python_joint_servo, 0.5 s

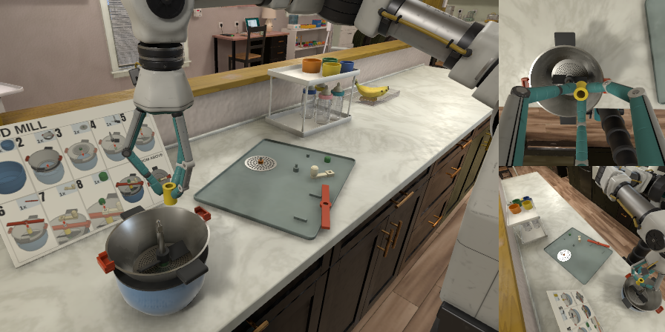R joints 112 -3 -98 76 -69 85 16, 448 209 204, 4 3 -100, -50 -87 -4, 16, tips 0 -16 198, 12 7 199, -12 7 199. Torso joints 403. Base. Camera 24 437 504, 63 -61 -48, -69 -72 2
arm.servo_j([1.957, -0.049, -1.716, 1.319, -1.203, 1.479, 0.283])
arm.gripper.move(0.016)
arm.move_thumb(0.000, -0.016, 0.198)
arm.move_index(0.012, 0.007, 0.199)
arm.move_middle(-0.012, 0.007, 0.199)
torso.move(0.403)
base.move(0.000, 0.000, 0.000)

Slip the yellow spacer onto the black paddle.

arm.servo_j([1.959, -0.142, -1.718, 1.232, -1.171, 1.487, 0.287])
arm.gripper.move(0.002)
arm.move_thumb(0.000, -0.008, 0.196)
arm.move_index(0.000, -0.001, 0.194)
arm.move_middle(-0.001, -0.001, 0.194)
